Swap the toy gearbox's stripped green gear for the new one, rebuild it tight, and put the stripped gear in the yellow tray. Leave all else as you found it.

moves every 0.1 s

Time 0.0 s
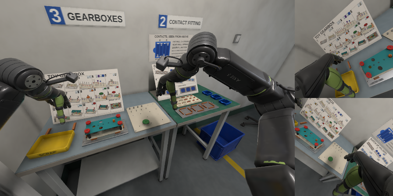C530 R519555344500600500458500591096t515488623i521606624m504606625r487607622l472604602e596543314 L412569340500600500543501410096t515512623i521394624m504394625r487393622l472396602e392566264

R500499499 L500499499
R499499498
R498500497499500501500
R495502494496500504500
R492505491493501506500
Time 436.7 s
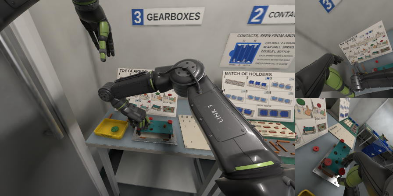C530 R487595347500600500600500491039t515520625i523574626m506574625r490541565l479539558e528526324 L464513349501600500509500400096t515512623i521394624m504394625r487393621l472396602e440507267

R500488500500498500500r500500502
R501488503500493500500
R503490507500488500500l500501501e504491497
R506492510499484500500e504486494
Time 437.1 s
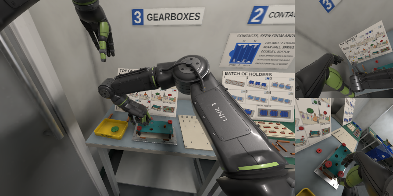C530 R488591348500600500600500501039t515520625i523574626m506574625r490541566l478539559e530523323 L464513349501600500509500400096t515512623i521394624m504394625r487393621l472396602e440507267

R508494514499479500500e508486494
R510496520499470500500e518490498
R513497526499462500500e530497503
R516498532499459500500
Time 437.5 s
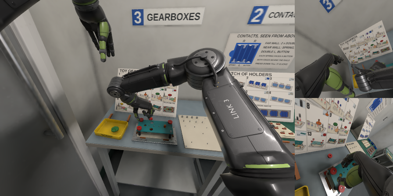C530 R492589358501600500590500544039t515520625i523574626m506574625r490541566l478539560e538519322 L464513350501600500509500400096t515512623i521394624m504394625r487393621l472396602e440507267

R518500534499458501500
R516502532499457501500e551514507
R514505528500458501500e551522507
R511508522500464500500
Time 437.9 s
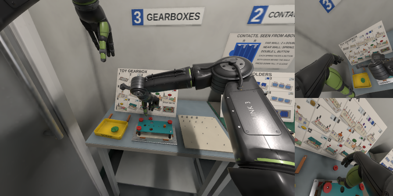C530 R499590372500600500546500589039t515520625i523574626m506574625r490541566l478539560e558524325 L464513349501600500509500400096t515512623i521394624m504394625r487393621l472396602e440507267

R507511516500469500500
R505515511500471501500
R504518507500475501500
R502518503500483501500
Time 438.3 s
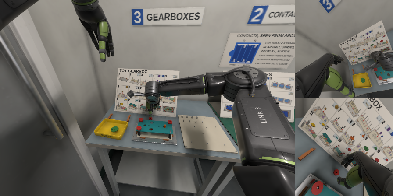C530 R502596378501600500504500600039t515520625i523574626m506574625r490541566l478539560e571531325 L464513349501600500509500400096t515512623i521394624m504394625r487393621l472396602e440507267

R500516500500491500500
R499514499500497500500e504513503
R499511499e503515504
R500505499500500501500e502508502
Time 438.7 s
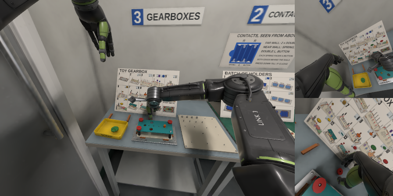C530 R502603379501600500496500600039t515520625i523574626m506574625r490541566l478539560e573537326 L464513349501600500509500400096t515512623i521394624m504394625r487393621l472396602e440507267

hold
hold
R499499498
hold
hold
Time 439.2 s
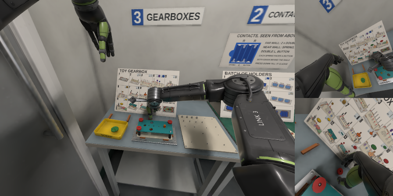C530 R502604379500600500496500600039t515520625i523574626m506574625r490541566l478539560e573537326 L464513349501600500509500400096t515512623i521394624m504394625r487393621l472396602e440507267

R500501499
R500504499
R500506499
R499505499
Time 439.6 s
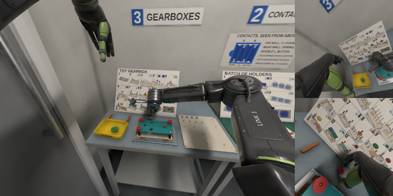C530 R502605379500600500496500600039t515520625i523574626m506574625r490541566l478539560e573538326 L464513349501600500509500400096t515512623i521394624m504394625r487393621l472396602e440507267

R499505499
R500505498
hold
R500500499
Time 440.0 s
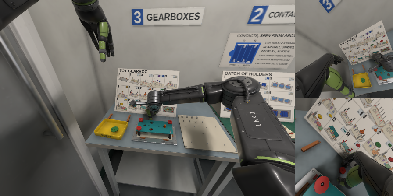C530 R502608378500600500496500600039t515520625i523574626m506574625r490541566l478539560e573539326 L464513349501600500509500400096t515512623i521394624m504394625r487393621l472396602e440507267

hold
hold
Rt500507500i500494500m500494500
Rt500512500i500487500m500488500
Rt500504499i500498499m500498499
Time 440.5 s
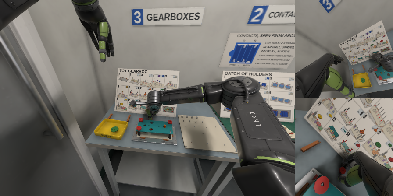C530 R502608379500600500496500600027t515526625i524568626m506568626r490541566l478539560e573539326 L464513349501600500509500400096t515512623i521394624m504394625r487393621l472396602e440507267

Rt501511497i500494498m500495498r500500498l501500498
Rt502518495i499491498m500492497r500500497
Rt502523493i499488497m500488496r500500497l501500497
R499498499t502519494r500500497
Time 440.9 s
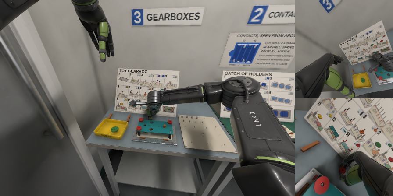C530 R502608379500600500496500600017t516533623i524564625m506564624r490541564l479539558e573539327 L464513349501600500509500400096t515512623i521394624m504394625r487393621l472396602e440507267

R499496499i498489496r500500497l501500497
R500494499t502519493i498490497r500500497
R500488499r500500497l500500498
R499483498500499500500r500500497l500500498
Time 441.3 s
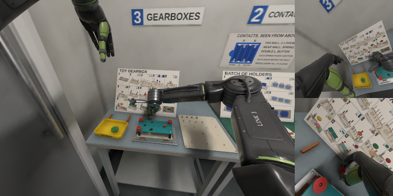C530 R502604379500600500496500600016t516533623i524564625m506564624r490540560l479540554e573538326 L464514349501600500509500400096t515512623i521394624m504394625r487393621l472396602e440507267

R499481498500496500500
R500481498500490500500r500501497l500501498
R500481497499479500500e516496492
R501481496499469500500
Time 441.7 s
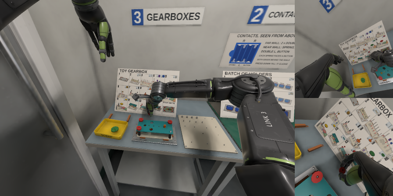C530 R502597378500600500473500596016t516533623i524564625m506564624r490541557l479540552e578536324 L464514349501600500509500400096t515512623i521394624m504394625r487393621l472396602e440507267

R503481493499463500500m499490497r499501499l500501499
R505482490498460500500
R506485488498459501500
R507488486499458501500t501519493r500502499
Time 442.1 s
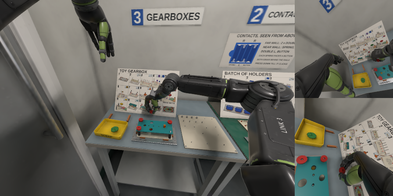C530 R505590374500600500424500565016t516533623i524564625m505564625r490542556l478541551e587540320 L464514349501600500509500400096t515512623i521394624m504394625r487393621l472396602e439507267

R509491483499456501500
R512493480499455501500
R514495478499454501500
R515496475499453500500
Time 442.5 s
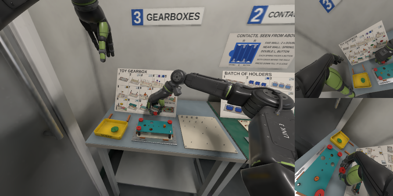C530 R510587366500600501400500504016t515533623i524564625m505564625r490543556l478541551e591546319 L464514349501600500509500400096t515512623i521394624m504394625r487393621l472396602e439507267

R516498474498453500500
R516499474498453500500
R516499474498453500500
R516499475498454499500e486499508
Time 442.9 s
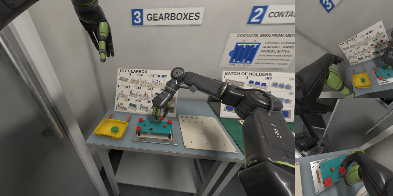C530 R517587357499600501416500445016t515533623i524564625m505564625r490543556l478541551e588549321 L464514349501600500509500400096t515512623i521394624m504394625r487393621l472396602e439507267

R515499477498454499500e484493508
R514499478499454499500e484494508
R512501482499458499500e485499508
R509502486499463498500e486500507
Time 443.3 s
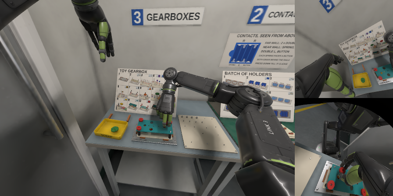C530 R523588347499600501474500404016t515533623i524564625m505564625r490543556l478541551e582547324 L464514349501600500509500400096t515512623i521394624m504394625r487393621l472396602e439507267

R508503488499470498500e491500504
R508506487499477499500e495502503
R507507490499483499500e500502500
R504507494499488499500e497498501
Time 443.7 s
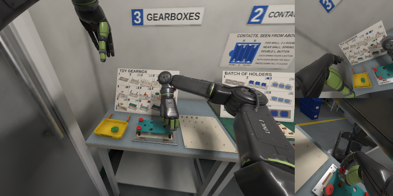C530 R526591343500600500506500400016t515533623i524564625m505564625r490543556l478541551e580548325 L464513349500600500509500400096t515512623i521394624m504394625r487393621l472396602e439507267

R500505497500493499500
hold
hold
R500499499
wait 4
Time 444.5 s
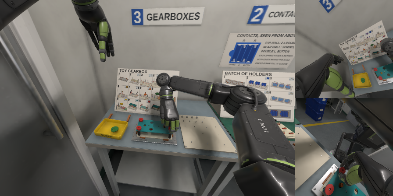C530 R526592343501600500510500400016t515533623i524564625m505564625r490543556l478541551e579547326 L464513349501600500509500400096t515512623i521394624m504394625r487393621l472396602e440507267

R500501499
hold
R500501499
hold
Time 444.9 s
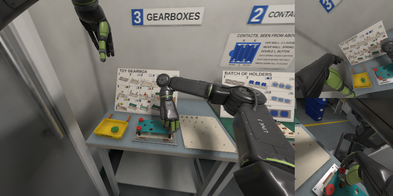C530 R526593343501600500510500400016t515533623i524564625m505564625r490543556l478541551e579547326 L464513349501600500509500400096t515512623i521394624m504394625r487393621l472396602e440507267

R499500499
R499500499t500518494i498489497m500490496
R499500499
R500500498
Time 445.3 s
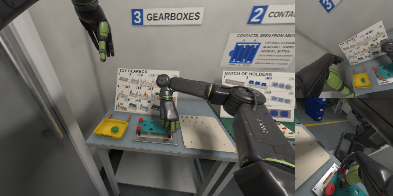C530 R526594343501600500510500400016t514532624i523563625m505564625r490543556l478541551e579548326 L464513349501600500509500400096t515512623i521394624m504394625r487393621l472396602e440507267

R500501498
hold
R499500499t503519493
R499501499
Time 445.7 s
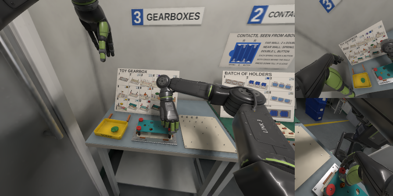C530 R526594343501600500510500400016t514532624i523563625m505564625r490543556l478541551e580548326 L464513349501600500509500400096t515512623i521394624m504394625r487393621l472396602e440507267

R500501499
R500500499
hold
hold
R500499499500507500500
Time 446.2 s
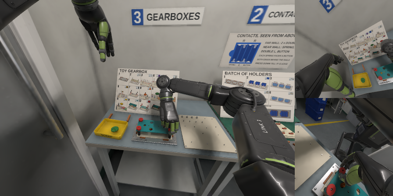C530 R526595343500600500510500400016t515532624i523563625m505564625r490543556l478541551e580548326 L464513349501600500509500400096t515512623i521394624m504394625r487393621l472396602e440507267

R500499499501516500500t502517494i499491497m501491496
R500499498501531500500
R500499498501545500500m500492496e531504483
R500499498501552500500t502517495i499492498m499492497
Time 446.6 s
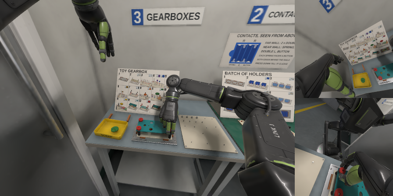C530 R526595343501600500457500410017t514532624i524563625m506564624r490543556l478541551e588550321 L464513349501600500509500400096t515512623i521394624m504394625r487393621l472396602e440507267

R500499498502553500500
R499499498502553500500e537504470
R499499498501553499500
R499499498501553500500
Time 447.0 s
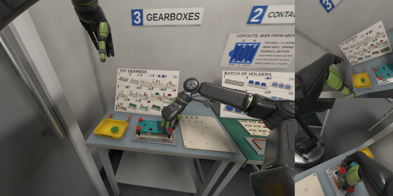C530 R526594343501600500409501459017t514532624i524563625m506564624r490543556l478541551e603552309 L464513350501600500509500400096t515512623i521394624m504394625r487393621l472396602e439507267

R499499498501552500500
R499499498501550500500
R499499499501548499500
R499499499501546499500
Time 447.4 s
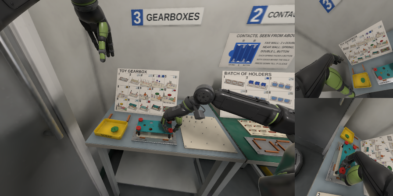C530 R526594343501600500405501532017t514532624i524563625m506563624r490543556l478541551e613556298 L464513350501600500509500400096t515512623i521394624m504394625r487393621l472396602e439507267

R499499499502545499500
R499499499502546499500
R498499500501546500500
R498499500501547500500t504517494m500493497e484486521
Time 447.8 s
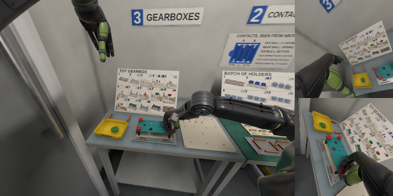C530 R526594343500600500453500588017t514532624i524562625m506564624r490543556l478541551e612555299 L464513350501600500509500400096t515512623i521394624m504394625r487393621l472396602e439507267

R498499500501550499500
R499499500502553499500
R498499500502553499500e455477539
R498499500501553498500
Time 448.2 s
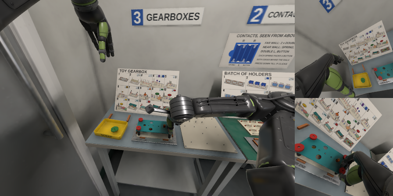C530 R525595342499600500519500598017t515532624i524563625m506564624r490543556l478541551e598547314 L464514350501600500509500400096t515512623i521394624m504394625r487393621l472396602e439507267

R498499500501553498500e449470529
R498499500501553498500e450458518
R499499500501554499500e452454508
R500499500501552499500e460466504
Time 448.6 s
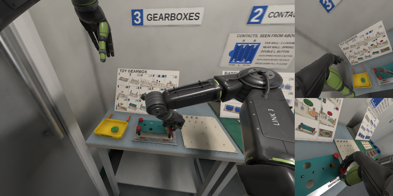C530 R525595343500600501588500547017t514532624i524563625m506564625r490543556l478541551e577531322 L464514350501600500509500400096t515512623i521394624m504394625r487393621l472396602e440507267

R500498500500541499500e472479502
R500498500500529499500e482488501
R500499500500523500500
R499499499500521500500e490497501
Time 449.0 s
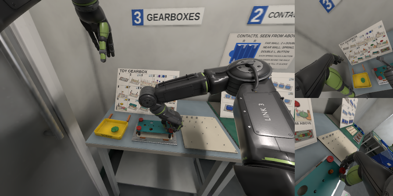C530 R525595343500600501600500506017t514532624i524563625m506564624r490543556l478541551e569525323 L464514350501600500509500400096t515512623i521394624m504394625r487393621l472396602e440507267

R499499499499520500500e483480494
R500498499499513500500e485477492
R500498499
hold
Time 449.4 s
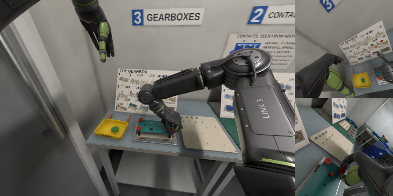C530 R525596343500600500600500491017t515532624i524563625m506564624r490543556l478541551e564519321 L464514350501600500509500400096t515512623i521394624m504394625r487393621l472396602e440507267

hold
R500499499500493500500t503512496i498494497m500494498
R500498499500484500500t501504499i499498499m500498499
R500498499500469500500t500499500i500501500m500501500
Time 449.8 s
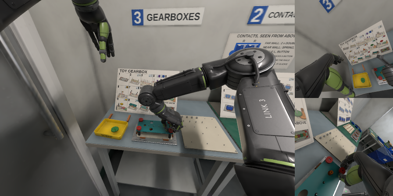C530 R525595343500600500600500502018t516531624i523564625m506564624r490543556l478541551e565519320 L464514350501600500509500400096t515512623i521394624m504394625r487393621l472396602e440507267

R500498499499456501500t499497500i501503500m500504500e519496491
R500498499499449501500t499496500i501504500m500505500
R499498498499448500500e540513491
R499498497499447500500m500501500e550529491
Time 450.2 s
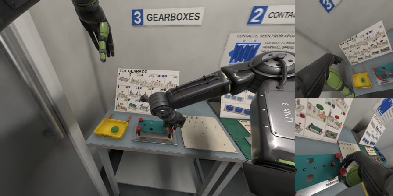C530 R525595343500600500566500575027t515527624i524568625m506569624r490543556l478541551e577520317 L464513350501600500509500400096t515512623i521394624m504394625r487393621l472396602e440507267

R499499498498447501500t500499500i500502500r500499502l500499502e557542488
R500499498498447501500t500498500r500498506l500499503e559550481
R500499498499448501500r500499504
R500499498499450501500m500501501r500497504l501499505
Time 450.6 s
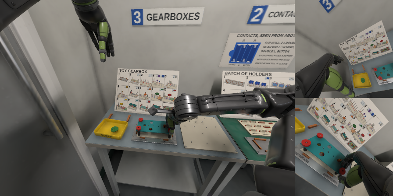C530 R525594342500600499493501600029t515525624i524569625m506569624r490542560l478540554e601539309 L464513350500600500509500400096t515512623i521394624m504394625r487393621l472396602e439507267

R500498499499451501500r500498504
R500499499499452501500l500500503
R500499499499454501500l500500502
R500499499499455501500r500500502
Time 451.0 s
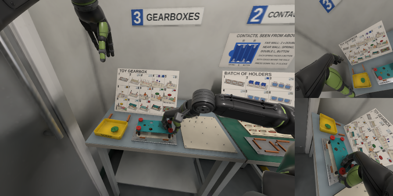C530 R526594343501600500430501572030t515525624i524569625m506570625r490540564l478540558e613552298 L464513350501600500509500400096t515512623i521394624m504394625r487393621l472396602e439507267

R500499499499456501500
R500499499498455501500r500501501l501500501
R500499500498454501500r500501501
R500499500499452501500
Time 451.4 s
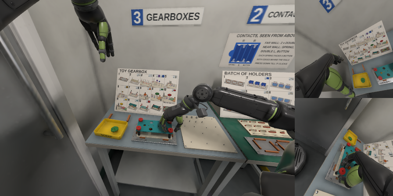C530 R526594343501600500401501513030t515525624i524569625m506570625r490540566l479540560e612553299 L464513350501600500509500400096t515512623i521394624m504394625r487393621l472396602e439507267

R500499500499450501500
R499498500499448502500
R499499499499447501500
R500499499499447501500
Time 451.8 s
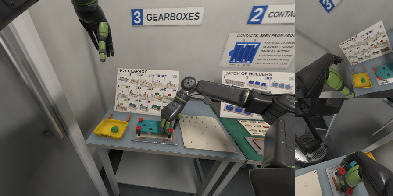C530 R526594343500600500421501439030t515525624i524569625m506570625r490540566l479540560e601547311 L464513350500600500509500400096t515512623i521394624m504394625r487393621l472396602e439507267

R500499499499447501500
R499499499499447500500e460491527
R499499499499447500500
R500499499500448500500e465492518
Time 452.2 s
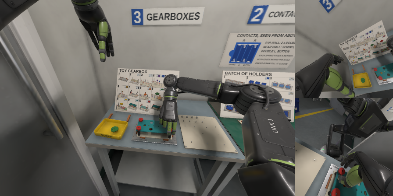C530 R526594343499600500488500401030t515525624i524569625m506570625r490540566l479540560e585544322 L464513349501600500509500400096t515512623i521394624m504394625r487393621l472396602e440507267

R500500499500465500500
R500499499500486499500
hold
hold
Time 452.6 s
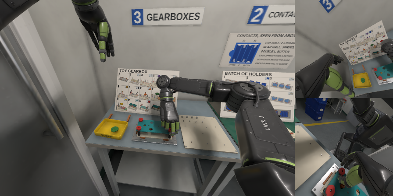C530 R526595343500600500510500401030t515525624i524569625m506570625r490540566l479540560e579543325 L464513349501600500509500400096t515512623i521394624m504394625r487393621l472396602e439507267

R500499500t500502500i499497500m500496500
R499499500501501500500t500504500i499496500m500495500
R499499499501502500500m500495500
R500499499500503500500t500503501i500496501m500495500
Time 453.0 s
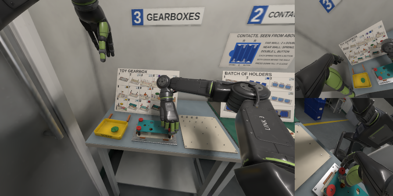C530 R526595343500600500508500400022t515528624i523566625m506565626r490540566l479540560e579543325 L464514349501600500509500400096t515512623i521394624m504394625r487393621l472396602e439507267

R500499499500506500500t500503501i500496501
R500499499500510500500t500504500i500496500m500500499
R500499499501521500500t501505498i500498498m500496498r500500499l500500499
R500499499501533499500t501509497i499497498m500494498r500500497l500500497e521502489
